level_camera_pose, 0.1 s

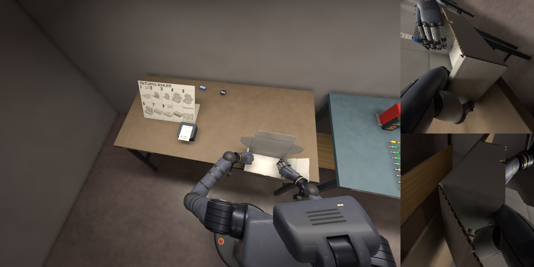R 417 1136 339, 21 47 86, -97 0 24, 20, tips 15 29 124, 21 64 125, 4 64 125, -12 66 122, -28 68 109. L 184 1160 387, 11 89 44, -97 0 24, 4, tips 16 -41 122, 21 -59 124, 4 -60 124, -12 -60 121, -27 -61 110. Base. Camera 2022, -9 89 45, 99 10 0
R604784335521547586403500524020t500500500i500500500m500500500r500500500l500500500 L546790347511589544403500524004t500500500i500500500m500500500r500500500l500500500 B500500500

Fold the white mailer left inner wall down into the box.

R604785335521546586403500523025t500497500i500503500m500503500r500502500l500502500 L546790347511589544403500524000t504472485i500513495m501507497r500505498
